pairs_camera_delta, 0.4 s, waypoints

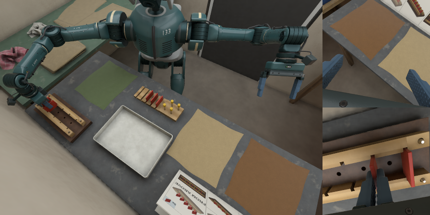R -597 -9 839, 4 49 87, -81 -49 31, 5. L 448 -50 613, -5 95 32, -99 -8 9, 110. Base. Camera 1576, -4 -49 -87

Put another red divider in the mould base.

R: position x=+0 y=+4 z=+7 rotation rx=-0.1 ry=-0.1 rz=-0.4 grip=-5 | L: position x=+0 y=+1 z=+0 | base forward=+0 left=+0 turn_left=+0.0
